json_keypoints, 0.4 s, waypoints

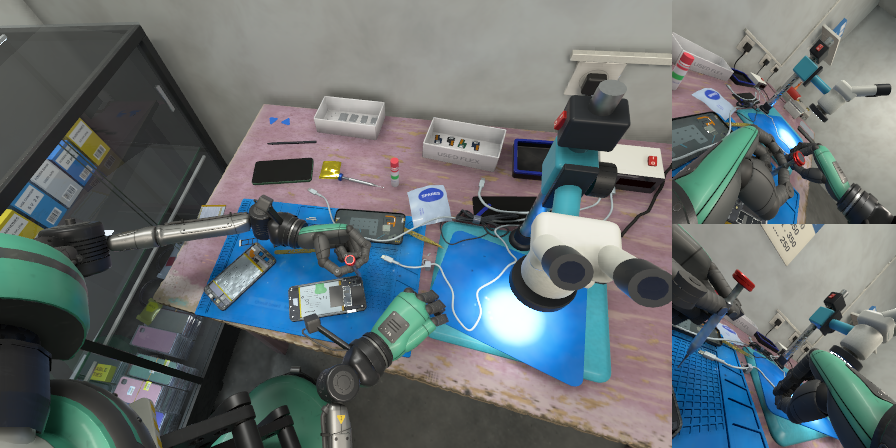R 514 85 49, 61 10 -79, 76 24 61, 0, tips 14 39 124, 22 48 125, 4 50 125, -12 51 122, -28 53 109. L 438 183 95, 4 -99 -14, -100 -4 1, 0, tips 17 -37 106, 19 -54 107, 6 -46 62, -10 -43 56, -22 -42 51. Camera 362 -77 694, 13 52 -84, 88 -45 -15
{"right": {"points": [441.5, 73.3, 143.3, 506.6, 82.7, 42.4, 521.7, 87.5, 54.6], "thumb": [13.5, 39.5, 123.5], "index": [21.6, 48.2, 124.9], "middle": [4.3, 49.8, 124.7], "ring": [-12.3, 51.0, 121.8], "little": [-27.8, 52.8, 109.2]}, "left": {"points": [433.4, 301.6, 111.9, 428.1, 182.4, 95.1, 448.0, 183.2, 94.9], "thumb": [16.7, -37.3, 105.6], "index": [19.2, -53.6, 107.4], "middle": [6.4, -45.6, 62.3], "ring": [-10.4, -42.9, 55.9], "little": [-22.0, -41.6, 50.9]}}

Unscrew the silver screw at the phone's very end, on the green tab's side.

{"right": {"points": [441.5, 73.3, 143.2, 506.5, 82.7, 42.3, 521.8, 87.6, 54.6], "thumb": [14.7, 42.4, 122.7], "index": [22.4, 50.7, 124.9], "middle": [4.3, 49.6, 124.6], "ring": [-12.3, 50.9, 121.8], "little": [-27.7, 53.4, 109.2]}, "left": {"points": [464.4, 299.1, 111.7, 424.5, 186.7, 95.1, 444.4, 181.5, 94.8], "thumb": [19.3, -52.9, 96.6], "index": [22.2, -38.7, 97.1], "middle": [6.4, -45.2, 62.8], "ring": [-10.6, -43.1, 55.7], "little": [-21.6, -41.6, 50.8]}}
